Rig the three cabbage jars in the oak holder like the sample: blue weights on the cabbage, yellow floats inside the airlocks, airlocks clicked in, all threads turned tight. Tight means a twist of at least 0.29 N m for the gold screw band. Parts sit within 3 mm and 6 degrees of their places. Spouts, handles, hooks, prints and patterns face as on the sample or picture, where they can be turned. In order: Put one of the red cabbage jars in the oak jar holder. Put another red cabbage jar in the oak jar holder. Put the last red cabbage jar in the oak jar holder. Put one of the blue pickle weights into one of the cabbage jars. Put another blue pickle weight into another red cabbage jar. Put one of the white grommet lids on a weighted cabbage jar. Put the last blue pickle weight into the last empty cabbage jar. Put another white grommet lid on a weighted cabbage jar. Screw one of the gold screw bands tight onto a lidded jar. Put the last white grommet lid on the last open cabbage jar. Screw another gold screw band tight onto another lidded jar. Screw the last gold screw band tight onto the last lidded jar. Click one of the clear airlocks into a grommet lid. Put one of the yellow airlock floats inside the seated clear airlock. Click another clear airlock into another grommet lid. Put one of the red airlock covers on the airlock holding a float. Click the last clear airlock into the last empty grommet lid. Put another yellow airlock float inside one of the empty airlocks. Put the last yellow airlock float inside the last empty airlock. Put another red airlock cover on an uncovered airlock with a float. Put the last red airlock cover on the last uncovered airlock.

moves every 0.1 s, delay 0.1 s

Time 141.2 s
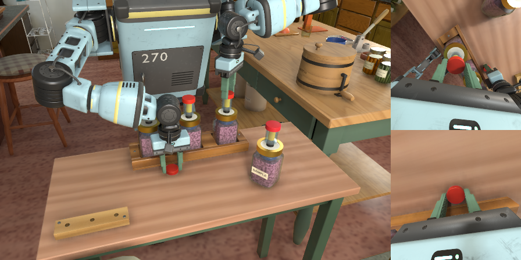C533 R482657432500600500404500473040e407582430 L526608468500600500451500413040e596538498

hold
L500500500501500500514
hold
hold
hold
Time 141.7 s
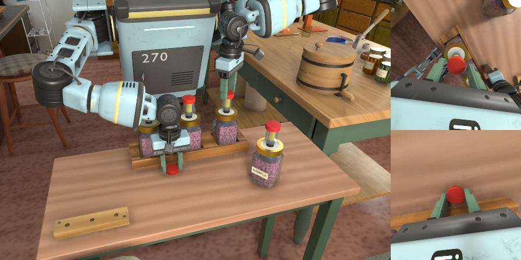C533 R482657432500600500404500473040e407582430 L526608468500600501451501413054e596538498

R500499500
R500492500 L500495500
R500482500 L500488500
R500468500 L502482501
R500457500 L506480502
